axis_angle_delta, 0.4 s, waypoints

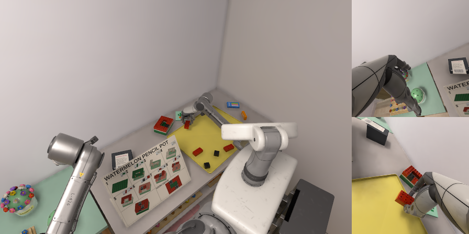R 607 -448 889, -1 0 -100, 90 43 -1, 13, tips 15 30 134, 16 72 135, 7 47 71, -11 44 63. L 607 296 1238, 0 0 -100, -100 0 0, 104, tips 9 10 133, 25 -112 135, 6 -113 135, -11 -113 131. Base. Camera 17 417 1913, 46 -57 -68, -79 -62 -1

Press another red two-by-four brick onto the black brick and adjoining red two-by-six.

right position: 7.8 5.8 1.1; rotation: -0.06 -0.07 -1.00 6.6; gripper: 0.0; thumb: 0.2 2.2 -0.7; index: 0.3 -2.3 -0.7; middle: 0.0 0.1 -0.3; ring: 0.0 0.0 -0.1
left position: -0.1 0.0 0.0; rotation: -0.64 -0.77 -0.05 0.1
base: 0.0 0.0 0.0
